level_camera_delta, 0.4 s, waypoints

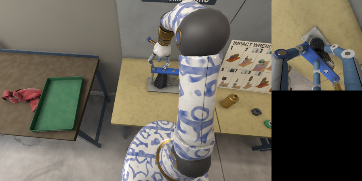R 133 576 518, -2 100 0, 96 2 28, 48, tips 0 -37 148, 26 14 146, -25 15 146. Base. Camera 1453, 0 86 51, 100 0 0

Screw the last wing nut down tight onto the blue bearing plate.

R499499502500500498491t500527487i509506500m491505500 B500500499
